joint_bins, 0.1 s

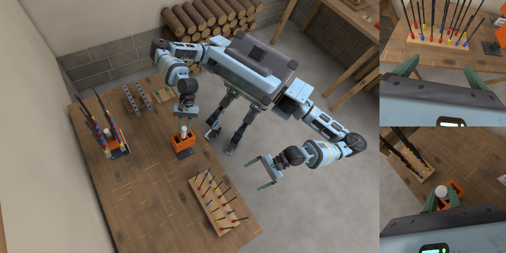R joints 146 37 -88 108 -95 66 40, 582 -71 997, 53 38 -76, 58 -81 0, 26. L joints 124 89 -86 133 -109 40 26, 514 312 894, 72 -38 -57, -47 -88 0, 110. Torso joints 264. Base. Camera 948 182 1876, -40 -25 -88, -63 78 7

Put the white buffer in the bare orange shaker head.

127 128 128 129 127 127 128 0 128 128 128 128 128 128 128 255 128 128 128 128
